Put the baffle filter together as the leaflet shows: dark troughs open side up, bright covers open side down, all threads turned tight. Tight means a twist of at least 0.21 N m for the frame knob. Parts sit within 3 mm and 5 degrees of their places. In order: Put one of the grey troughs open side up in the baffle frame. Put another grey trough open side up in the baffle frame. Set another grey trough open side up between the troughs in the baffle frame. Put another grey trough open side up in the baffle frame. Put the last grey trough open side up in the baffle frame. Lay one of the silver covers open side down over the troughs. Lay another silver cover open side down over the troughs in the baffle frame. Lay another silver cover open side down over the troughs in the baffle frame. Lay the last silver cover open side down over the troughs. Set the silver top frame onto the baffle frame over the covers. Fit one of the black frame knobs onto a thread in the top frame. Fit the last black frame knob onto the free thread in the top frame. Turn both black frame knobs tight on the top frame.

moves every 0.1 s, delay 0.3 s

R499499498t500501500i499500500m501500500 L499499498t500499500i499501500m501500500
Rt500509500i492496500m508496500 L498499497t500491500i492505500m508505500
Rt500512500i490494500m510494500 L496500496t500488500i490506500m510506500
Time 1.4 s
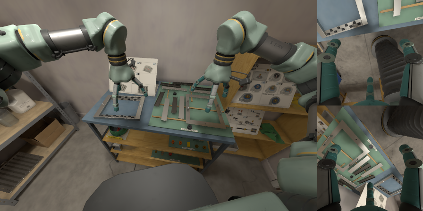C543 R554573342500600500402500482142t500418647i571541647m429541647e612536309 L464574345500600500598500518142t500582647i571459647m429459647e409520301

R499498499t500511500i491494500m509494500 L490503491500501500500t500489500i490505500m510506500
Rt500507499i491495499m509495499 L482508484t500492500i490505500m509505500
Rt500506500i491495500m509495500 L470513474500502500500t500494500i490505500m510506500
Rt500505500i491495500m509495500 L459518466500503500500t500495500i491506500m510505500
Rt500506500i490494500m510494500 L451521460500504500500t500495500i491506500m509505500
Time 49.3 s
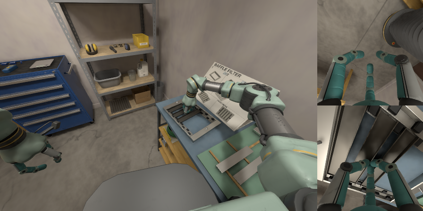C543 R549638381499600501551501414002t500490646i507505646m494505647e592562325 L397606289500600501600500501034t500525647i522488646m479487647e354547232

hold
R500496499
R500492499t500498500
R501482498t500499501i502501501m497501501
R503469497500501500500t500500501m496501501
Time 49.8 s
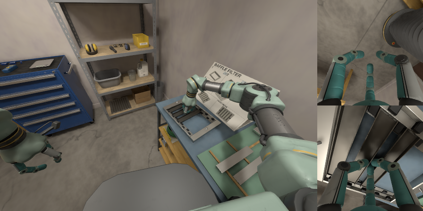C543 R549638381499600501551501414008t500487645i510506645m491506646e592562325 L397606289500600500600500501034t500525647i522488646m479487647e354547232

R508461491500503500500t500500501i502501501
R515460484500506500500
R527468474500511500500
R538479464500516500500t500499501i501500500
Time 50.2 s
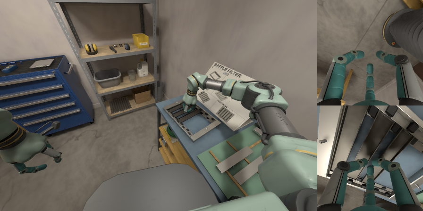C543 R549634381499600501551501414011t500485645i511507646m490507646e593559325 L397606289500600500600500501034t500525647i522488646m479487647e354547232

R548489456500519499500
R554495452499521499500
R558498451499523499500
R560499451499524500500
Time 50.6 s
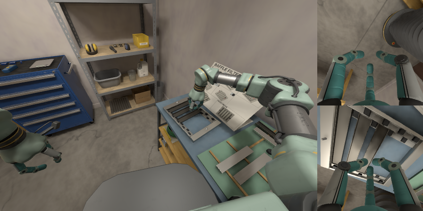C543 R558621373499600501540502408013t500485646i512507646m487507647e604553318 L397606289500600500600500501034t500525647i522488646m479487647e355547232

R562500453500524500500
R563500454499523499500
R564500457499523499500
R565499459499523499500
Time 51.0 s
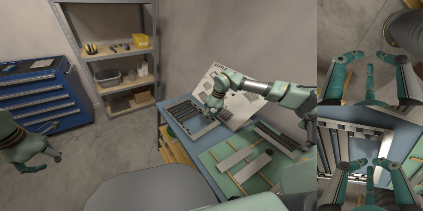C543 R578620356500600501513501401014t500484647i513507646m487507647e623553301 L396606289500600500600500501034t500525647i522488646m479487647e354547232

R566499461499523499500
R567499462499523499500
R568499464499523499500
R569499467500524499500
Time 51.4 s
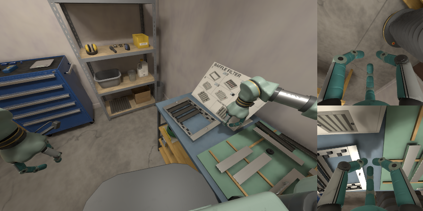C543 R601620340501600501484501401014t500484647i513507646m487507647e636554280 L396606289500600500600500501034t500525647i522488646m479487647e354547232

R570499469500524499500e506502459
R571499470499523499500e504503466
R572499472499523499500e502504474
R572498474499523499500e501503481
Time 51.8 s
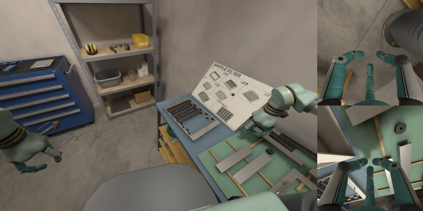C543 R625620328502600499456500410014t500484647i513507646m487507647e642554260 L396606289500600500600500501034t500525647i522488646m479487647e354547233

R571499477499523499500
R570499479499522499500
R565499482499520499500
R557498485500518499500
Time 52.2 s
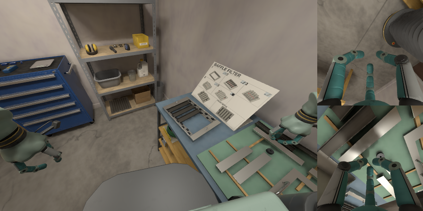C543 R648620319502600498435500424014t500484647i513507646m487507647e643555249 L396606289500600500600500501034t500525647i522488646m479487647e354547233

R546499489500515499500
R535500492500511498500
R523503494500507499500
R514508496500504499500
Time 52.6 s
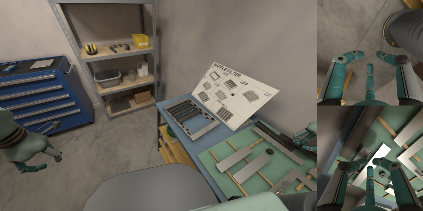C543 R672620312501600496417499445014t500484647i513507646m487507647e643555250 L396606289500600500600500501034t500525647i522488646m479487647e354547233

R507510497
R502508498500501499500
hold
R499500499
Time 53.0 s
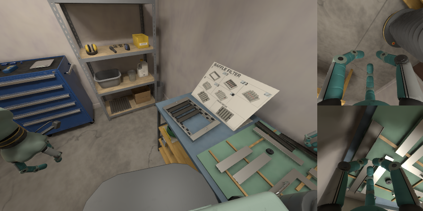C543 R685622309501600496410499456014t500484647i513507646m487507647e642555255 L396606289500600500600500501034t500525647i522488646m479487647e354547233

hold
hold
hold
hold
R498498499
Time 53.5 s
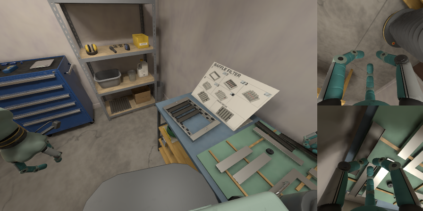C543 R686625308502600496410500457014t500484647i513507646m487507647e642555256 L396606289500600500600500501034t500525647i522488646m479487647e354547233

hold
R498498499
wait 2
R501505496t500498500i503502500m497502500
R502513493500500499500
R504519491
R503521492500500499500
